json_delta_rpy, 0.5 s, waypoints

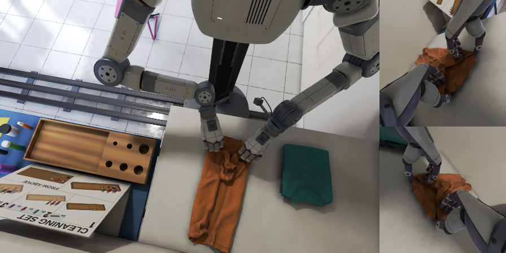R 370 2 21, 12 5 -99, 89 43 13, 34, tips 15 23 124, 21 71 125, 4 72 125, -12 72 121, -27 73 110. L 382 132 21, 12 -8 -99, -82 55 -15, 34, tips 15 -22 124, 21 -71 125, 4 -71 125, -13 -72 122, -28 -73 109. Base. Camera 600 -39 893, -29 -8 -95, -19 98 -2

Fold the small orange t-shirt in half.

{"right": {"position": {"x": 0.8, "y": 1.1, "z": -5.4}, "rotation": {"roll": 0.0, "pitch": 0.1, "yaw": -0.1}, "thumb": {"thumb_x": 0.1, "thumb_y": -0.2, "thumb_z": 0.0}, "index": {"index_x": 0.0, "index_y": 0.1, "index_z": 0.0}, "middle": {"middle_x": 0.0, "middle_y": -0.2, "middle_z": -0.2}, "ring": {"ring_x": 0.0, "ring_y": 0.1, "ring_z": 0.0}, "little": {"little_x": 0.0, "little_y": 0.2, "little_z": 0.0}}, "left": {"position": {"x": 1.2, "y": -0.7, "z": -6.4}, "thumb": {"thumb_x": 0.1, "thumb_y": 0.1, "thumb_z": 0.0}, "index": {"index_x": 0.1, "index_y": 0.7, "index_z": 0.0}, "middle": {"middle_x": 0.0, "middle_y": -0.1, "middle_z": 0.0}, "ring": {"ring_x": 0.0, "ring_y": -0.1, "ring_z": 0.0}, "little": {"little_x": 0.1, "little_y": -0.2, "little_z": 0.0}}, "base": {"forward": 0.0, "left": -0.1, "turn_left": 0.0}}
